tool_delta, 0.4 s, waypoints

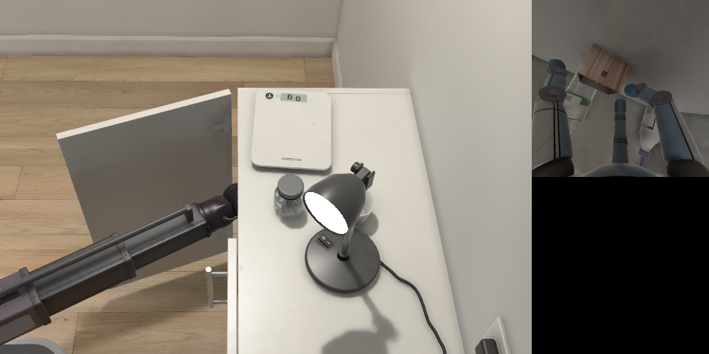R 165 1426 843, 72 69 0, 2 -1 100, 64, tips 0 -88 145, 13 8 147, -14 8 147. Camera 1474, 3 81 59, 100 -3 0

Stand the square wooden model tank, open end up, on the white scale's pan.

R505496521500512500499t500500500i500500500m500500500
